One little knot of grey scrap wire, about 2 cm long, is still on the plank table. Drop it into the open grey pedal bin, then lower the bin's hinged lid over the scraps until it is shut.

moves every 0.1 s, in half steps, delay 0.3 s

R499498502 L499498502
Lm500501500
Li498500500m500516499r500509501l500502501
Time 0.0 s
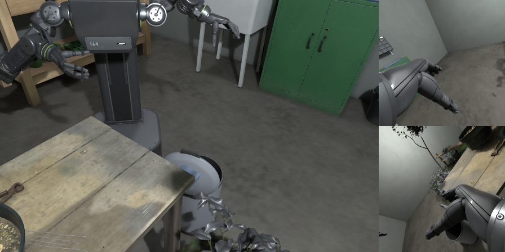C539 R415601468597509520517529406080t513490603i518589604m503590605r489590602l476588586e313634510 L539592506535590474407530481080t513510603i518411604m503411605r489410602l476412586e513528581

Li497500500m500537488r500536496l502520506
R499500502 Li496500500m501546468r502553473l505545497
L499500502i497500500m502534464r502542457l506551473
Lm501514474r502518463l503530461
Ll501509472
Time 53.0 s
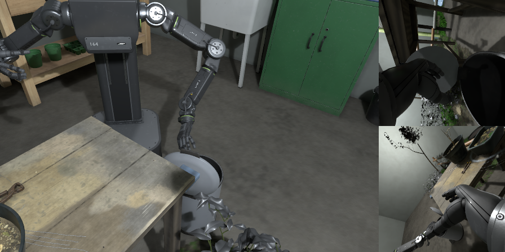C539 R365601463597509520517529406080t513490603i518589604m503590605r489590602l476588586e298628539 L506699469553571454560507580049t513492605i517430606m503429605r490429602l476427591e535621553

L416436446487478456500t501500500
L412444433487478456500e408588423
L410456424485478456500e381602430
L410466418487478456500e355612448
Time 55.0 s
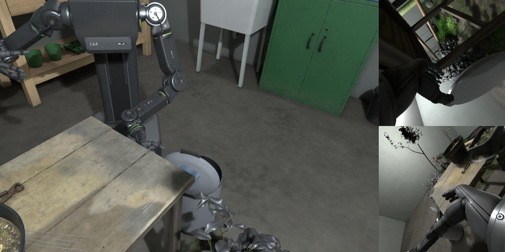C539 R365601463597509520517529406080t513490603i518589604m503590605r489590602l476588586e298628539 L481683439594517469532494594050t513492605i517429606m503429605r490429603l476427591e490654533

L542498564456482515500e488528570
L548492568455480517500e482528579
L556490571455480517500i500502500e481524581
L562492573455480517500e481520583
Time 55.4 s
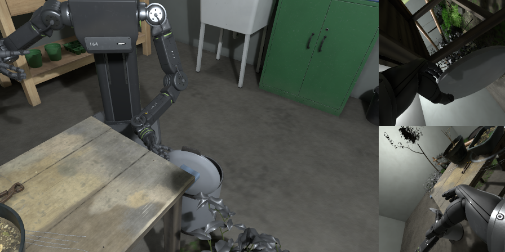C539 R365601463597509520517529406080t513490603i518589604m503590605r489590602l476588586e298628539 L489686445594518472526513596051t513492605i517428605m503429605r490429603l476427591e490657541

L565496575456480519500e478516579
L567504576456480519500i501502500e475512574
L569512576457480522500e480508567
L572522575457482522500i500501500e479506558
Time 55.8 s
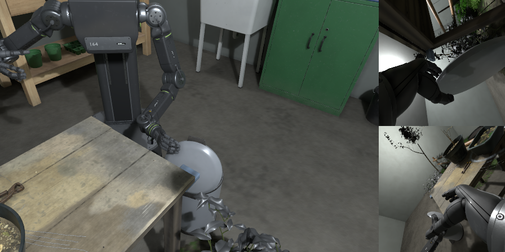C539 R365601463597509520517529406080t513490603i518589604m503590605r489590602l476588586e298628539 L498685456595522477513538592050t513492605i517429605m503429605r490429603l476427591e487660554

L572530573458482524500i499500500e487502551
L572534575458484524500e486500548
L572538580459484527500i500499500e487500549
L572544584459484527500
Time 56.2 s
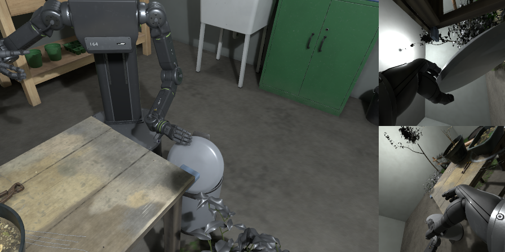C539 R365601463597509520517529406080t513490603i518589604m503590605r489590602l476588586e298628539 L510689468594529481498559581049t513492605i518430605m503429605r490429603l476427591e485661564

L573552582459486529500e495496539
L568566574460486530500e491498522
L559576564460488530500e491500507
L545586556462490530500
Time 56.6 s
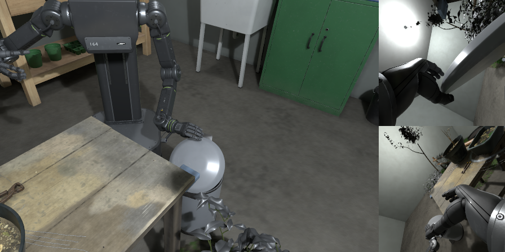C539 R365601463597509520517529406080t513490603i518589604m503590605r489590602l476588586e298628539 L521696481590539481482574565050t513492605i518430605m503429605r490429603l476427591e484661572

L532586549465490529500t499500500
L521578538468492526500
L514568529473494524500
L511560521477496519500
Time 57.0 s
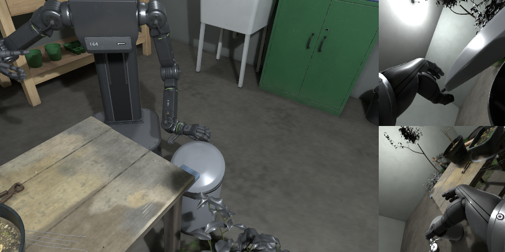C539 R365601463597509520517529406080t513490603i518589604m503590605r489590602l476588586e298628539 L529709490584549476466582546050t513492605i518429605m503429605r490429603l476427591e483661572

L509552516482496519500t500499500
L506544511485498516500t500499499
L505534508489498513500
L502526505490498509500
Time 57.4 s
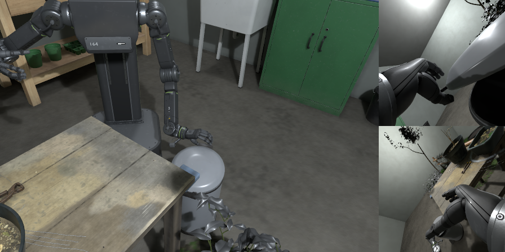C539 R365601463597509520517529406080t513490603i518589604m503590605r489590602l476588586e298628539 L531720494579554471455583534051t513493605i518429605m503429605r490429603l476427591e482662567

L503520503493498506500t499499500
L502516501493500506500
L501512503
L501510503496500505500
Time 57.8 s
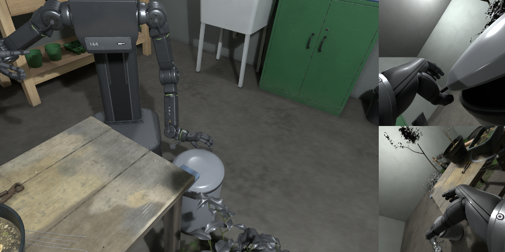C539 R365601463597509520517529406080t513490603i518589604m503590605r489590602l476588586e298628539 L531725495576557469450582528050t512492604i518429605m503429605r490429603l476427591e481662563

L502510501t500498501
L502510501497500503500
L502510501497500503500t501498501
L501510503497500503500
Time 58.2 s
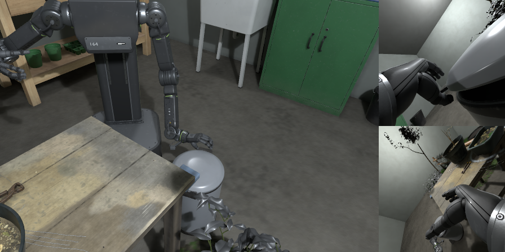C539 R365601463597509520517529406080t513490603i518589604m503590605r489590602l476588586e298628539 L532727495575558467448582526050t512492604i518429605m503429605r490429603l476427591e481662562

L502508501497500503500
L502508501497500503500
L502508501497500503500
L502510501497498503500t501499500
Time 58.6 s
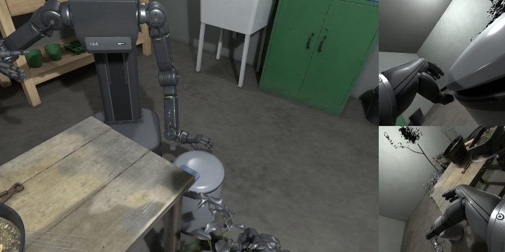C539 R365601463597509520517529406080t513490603i518589604m503590605r489590602l476588586e298628539 L531729495574558466447581525050t512492605i518429605m503429605r490429603l476427591e481662560

L501510503497498503500
Lt501499499
L502504501497500501500
hold
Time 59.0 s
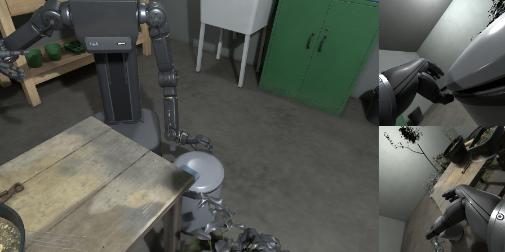C539 R365601463597509520517529406080t513490603i518589604m503590605r489590602l476588586e298628539 L532730495573559465446581523050t513492605i518429605m503429605r490429603l476427591e481662557

hold
hold
Lt500499500
L501500509t499505501i500495500m500495500r500495500l501496500
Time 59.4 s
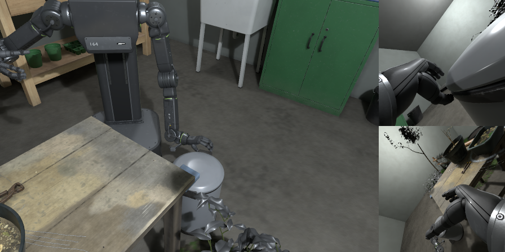C539 R365601463597509520517529406080t513490603i518589604m503590605r489590602l476588586e298628539 L532731495573558465446581522049t513492604i518429605m503429605r490429603l476427591e481662556

L506502524t499507501i500494500m500494500r500494500l501495499
L508500546t500507500
L509494570t500504500l500499500
L496478587499500502500t500501500e499494611
L474450593t500499500e484486644
L459428589498500499500t500498500e475476651
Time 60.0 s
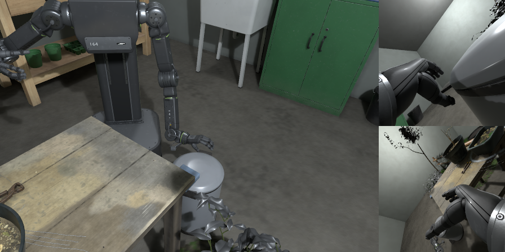C539 R365601463597509520517529406080t513490603i518589604m503590605r489590602l476588586e298628539 L532731499573559465446581522062t513499605i518424605m503424605r490423603l477422591e482662562

L452420580
L457428567
L463444550
L475462535
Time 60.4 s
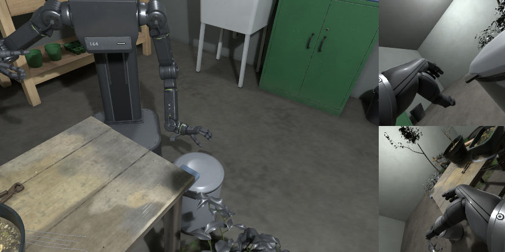C539 R365601463597509520517529406080t513490603i518589604m503590605r489590602l476588586e298628539 L529724513572560465445580522062t513498605i518424605m503423605r490423603l477422591e479659585

L486478518
L494490509
hold
hold
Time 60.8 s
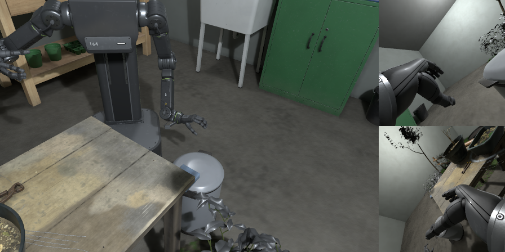C539 R365601463597509520517529406080t513490603i518589604m503590605r489590602l476588586e298628539 L523715521573559465445581522062t513498605i518424605m503423605r490423603l477422591e477655596

hold
hold
hold
hold
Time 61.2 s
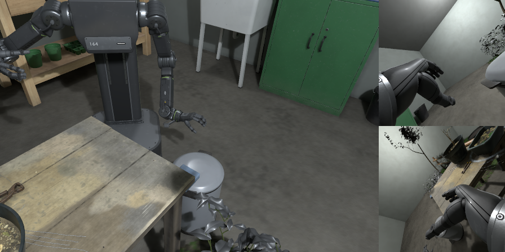C539 R365601463597509520517529406080t513490603i518589604m503590605r489590602l476588586e298628539 L522714522573559465446581522062t513498605i518424605m503423605r490423603l477422591e477655596

hold
hold
hold
hold
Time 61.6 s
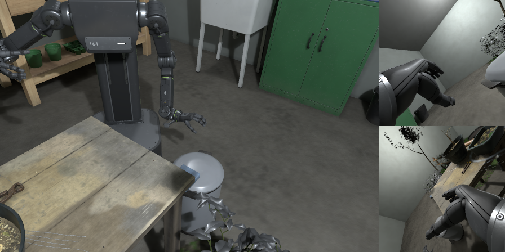C539 R365601463597509520517529406080t513490603i518589604m503590605r489590602l476588586e298628539 L522714522573558465446581522062t513498605i518424605m503423605r490423603l477422591e477655596

hold
hold
hold
hold
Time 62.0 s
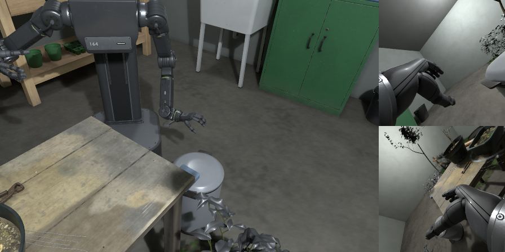C539 R365601463597509520517529406080t513490603i518589604m503590605r489590602l476588586e298628539 L522714522573558465446581522062t513498605i518424605m503423605r490423603l477422591e477655596

done
